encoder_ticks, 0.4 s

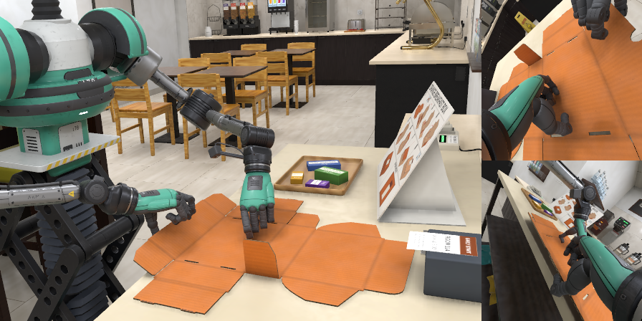R joints 8 55 -52 124 21 -19 18, 342 -34 33, 27 36 -89, 56 70 45, 29, tips 18 16 107, 16 76 108, 6 44 75, -10 41 66, -21 39 60. L joints 40 29 -53 85 63 -64 -36, 474 62 0, -1 10 -99, -30 95 10, 27, tips 16 -18 106, 16 -76 106, 6 -44 75, -10 -40 66, -22 -39 60. Torso joints 355. Base. Camera 943 -920 495, -43 86 -28, 90 43 -5
2139,2668,1459,3457,2288,1836,2251,29,18,16,107,16,76,108,6,44,75,-10,41,66,-21,39,60,2503,2379,1450,3014,2769,1321,1634,27,16,-18,106,16,-76,106,6,-44,75,-10,-40,66,-22,-39,60,355,0,0,2048

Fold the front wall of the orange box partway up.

2367,2642,1374,3403,2489,1714,2181,26,15,19,105,16,76,108,6,44,75,-10,41,66,-20,39,60,2505,2366,1435,2990,2757,1316,1634,35,17,-17,106,14,-90,112,6,-44,75,-10,-39,66,-21,-40,60,355,0,0,2048
